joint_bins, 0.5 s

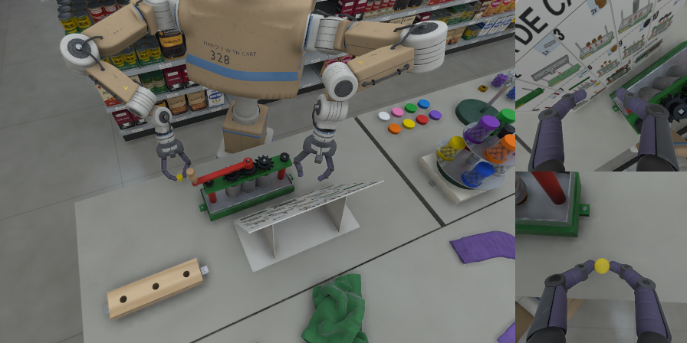R joints 89 33 -126 115 -32 -33 -149, 397 -160 65, 39 27 -88, 59 -81 1, 17, tips 0 -16 146, 0 18 146. L joints 126 45 -125 126 -66 0 -104, 384 303 226, 26 0 -97, 0 -100 0, 45, tips 0 31 146, 0 -30 147. Torso joints 596. Base. Camera 868 214 944, -54 -9 -84, -22 98 3

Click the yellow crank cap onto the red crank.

172 86 154 147 88 161 173 5 128 128 128 128 128 128 129 128 128 128 127 129 128 90 128 128 128 128 128 128 127 128 128 128
